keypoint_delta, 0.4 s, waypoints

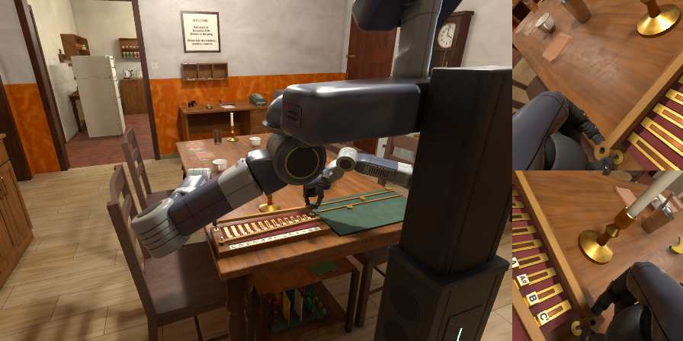R 213 538 1010, 0 100 0, -77 0 64, 7, tips 16 30 124, 16 61 125, 6 45 63, -10 42 56, -22 41 51. L -154 541 906, 0 100 0, -2 0 -100, 6, tips 15 -32 124, 15 -62 125, 7 -45 63, -10 -43 56, -22 -42 51. Base. Camera 1375, -1 36 93, 100 1 0

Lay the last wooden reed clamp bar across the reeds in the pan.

R499506500496500504507501494t501516495i503484494m500500500r500500500l500500500 L500506500500500507500500494t502482494i503517494m500500500r500500500l501501500 B500500500
